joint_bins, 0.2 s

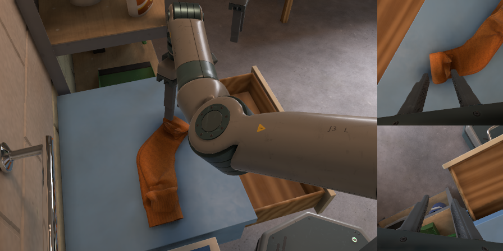R joints 46 60 -58 99 -111 86 -147, 555 -441 951, 0 0 -100, -1 100 0, 50. L joints 60 -7 -75 61 48 -99 49, 633 -85 927, 5 19 -98, 24 95 19, 50. Torso joints 884. Base. Camera 405 458 1604, 20 -58 -79, -94 -33 0

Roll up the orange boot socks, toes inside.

128 128 128 128 128 127 127 100 128 127 128 127 128 128 128 99 128 128 128 128
